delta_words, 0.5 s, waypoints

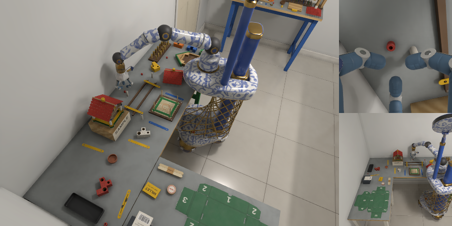R -294 1115 1066, 1 100 -1, 29 -1 -96, 28, tips 0 -22 133, 19 11 133, -19 11 133. Base. Camera 1183, 2 80 60, 100 -3 0

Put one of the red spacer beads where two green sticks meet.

R left 6 down 66 away 5 ccw 3t500500500i500500500m500500500 B500500500
